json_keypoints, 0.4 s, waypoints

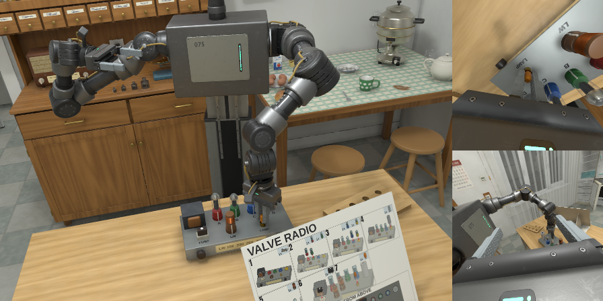R 334 -254 523, 22 97 -7, 97 -22 -2, 110. L 568 136 82, 0 0 -100, -62 -78 0, 14. Base. Camera 1503 130 912, -85 -8 -53, -5 100 -7
{"right": {"points": [308.0, -371.3, 531.3, 271.0, -240.1, 524.4, 397.7, -268.9, 521.4]}, "left": {"points": [567.4, 135.7, 201.9, 557.2, 122.5, 81.8, 578.5, 149.0, 81.9]}, "base": [0.0, 0.0, 0.000]}

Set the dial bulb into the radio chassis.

{"right": {"points": [309.1, -371.9, 531.4, 272.2, -240.7, 524.6, 398.9, -269.6, 521.5]}, "left": {"points": [567.8, 135.0, 199.7, 553.1, 135.8, 79.6, 583.9, 134.0, 79.8]}, "base": [0.0, 0.1, 0.000]}
